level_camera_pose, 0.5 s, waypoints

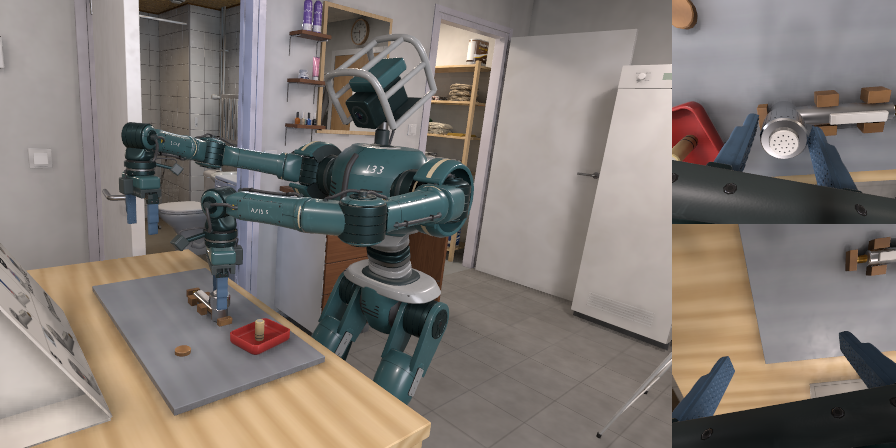R -449 293 1058, 0 100 -1, 71 -1 -70, 110. L -220 401 899, 0 100 0, -36 0 93, 52. Base. Camera 467, 2 24 97, 100 -7 0
R388573515500600499571499430110 L445600475500600500464500593052 B500500500

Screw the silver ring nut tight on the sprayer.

L445600475500600500405500532052
